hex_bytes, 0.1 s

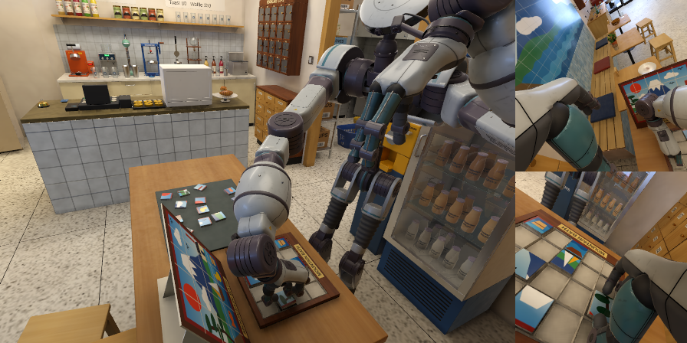R 106 643 483, 0 100 0, 91 0 41, 23, tips 24 28 134, 25 87 135, 9 56 78. L 219 161 421, 0 100 0, 75 0 66, 119, tips 22 14 152, 30 -130 154, 6 -130 154. Base. Camera 666, 2 47 88, 100 -5 0

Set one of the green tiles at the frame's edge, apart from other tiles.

7FF7F980D800800800F02800800800800800800800800800800800800800800800000800800800800800800800800800800800800
